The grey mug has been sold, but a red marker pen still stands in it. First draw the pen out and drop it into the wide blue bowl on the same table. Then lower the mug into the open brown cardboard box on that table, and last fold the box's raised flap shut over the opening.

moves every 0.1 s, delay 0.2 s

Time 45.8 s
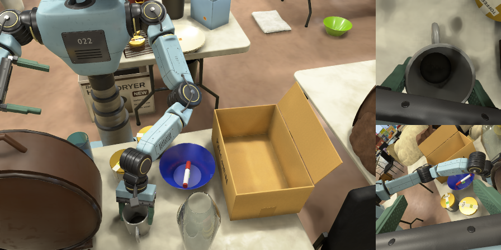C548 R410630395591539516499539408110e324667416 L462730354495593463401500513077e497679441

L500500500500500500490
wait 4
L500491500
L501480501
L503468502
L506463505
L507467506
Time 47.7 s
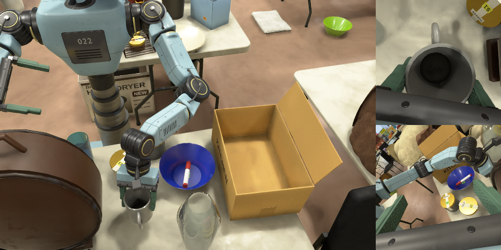C548 R410630395591539516499539408110e324667416 L466711357495593464401500513077e505672441

L529467523500494500500
L533470527500493500500
L537473529500493500500
L539476529501493500500
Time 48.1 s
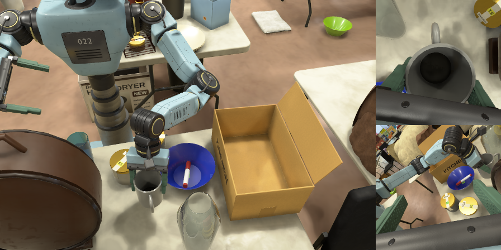C548 R410630395591539516499539408110e324667416 L476698365498593463400500506077e514670445

L541478528501492500500
L542480526500492500500
L545483524500492500500
L547484522500492500500
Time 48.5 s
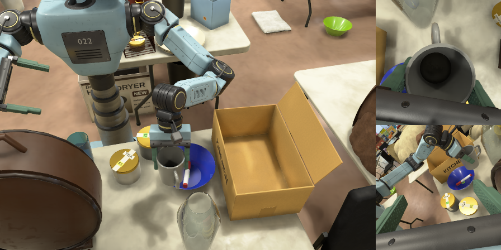C548 R410630395591539516499539408110e324667416 L492687377502593463400500495077e527666456

L548485519500493500500
L549487516500493500500
L551490514500492500500
L551492511500492499500
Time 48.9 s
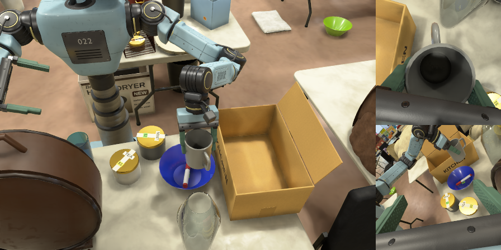C548 R410630395591539516499539408110e324667416 L513680387506593463401500483077e537661468

L552496509500492499500
L551502507500493500500
L548514507500494500500
L543526506500495499500
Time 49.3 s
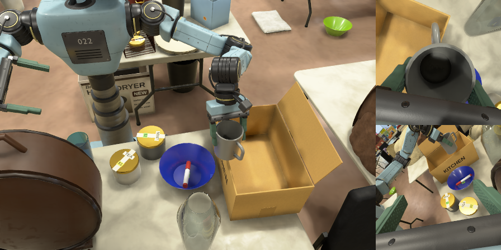C548 R410630395591539516499539408110e324667416 L535677392511593465404500471077e543657478

L535536505500497499500
L527542504
L519547502
L513550502
